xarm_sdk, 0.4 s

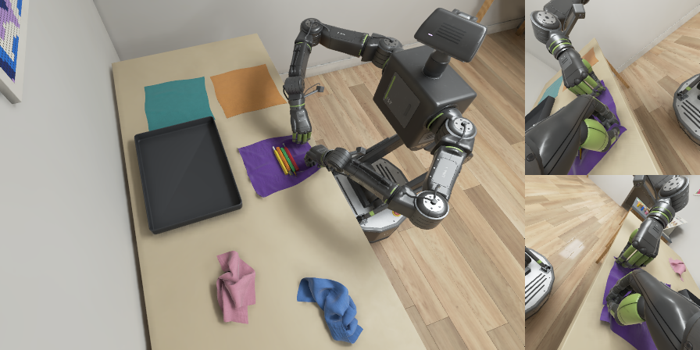R 433 -82 793, -1 2 -100, 6 100 2, 0, tips 15 48 120, 20 57 124, 4 58 124, -13 56 122, -27 58 109. L 426 62 794, 1 -3 -100, -5 100 -3, 0, tips 16 -43 122, 20 -58 125, 5 -57 125, -12 -53 122, -28 -55 109. Base. Camera 861 637 1835, -17 -49 -85, -95 32 0
right.set_servo_cartesian([432.6, -81.8, 793.2, 178.9, -0.7, 176.8])
right.set_gripper_position(0)
right.move_thumb(15.3, 48.3, 119.9)
right.move_index(20.5, 56.7, 123.7)
right.move_middle(4.2, 57.5, 123.9)
right.move_ring(-12.8, 56.2, 121.5)
right.move_little(-27.2, 58.2, 109.5)
left.set_servo_cartesian([425.5, 61.7, 794.2, -178.4, 0.4, -177.4])
left.set_gripper_position(0)
left.move_thumb(16.4, -43.3, 121.6)
left.move_index(20.5, -57.6, 125.0)
left.move_middle(4.6, -56.7, 124.6)
left.move_ring(-12.2, -52.8, 121.6)
left.move_little(-28.0, -55.0, 109.0)
base.move(0.0, 0.0, 0.0)

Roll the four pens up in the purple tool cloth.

right.set_servo_cartesian([432.1, -86.9, 791.1, 178.9, -0.8, 176.8])
right.set_gripper_position(12)
right.move_thumb(15.3, 37.3, 122.9)
right.move_index(20.4, 60.8, 124.7)
right.move_middle(4.1, 62.4, 124.7)
right.move_ring(-12.8, 62.7, 121.5)
right.move_little(-28.2, 64.7, 109.5)
left.set_servo_cartesian([426.0, 62.2, 794.5, -178.7, 0.3, -177.4])
left.move_thumb(17.4, -55.3, 116.6)
left.move_index(20.0, -48.3, 121.7)
left.move_middle(4.7, -52.7, 122.6)
left.move_ring(-12.2, -52.6, 121.6)
left.move_little(-27.9, -54.7, 109.0)
base.move(0.1, -0.2, 0.0)
